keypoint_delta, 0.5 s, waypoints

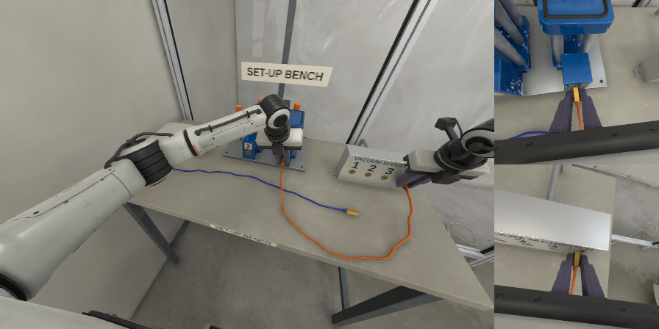R 506 394 356, 21 90 38, 95 -10 -29, 17. L 134 392 470, 28 89 37, 94 -17 -29, 17. Camera 1272, 0 66 75, 100 0 0

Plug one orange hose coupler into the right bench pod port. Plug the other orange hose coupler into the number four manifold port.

R500500499482502507518498496 L500500499518496495482503506
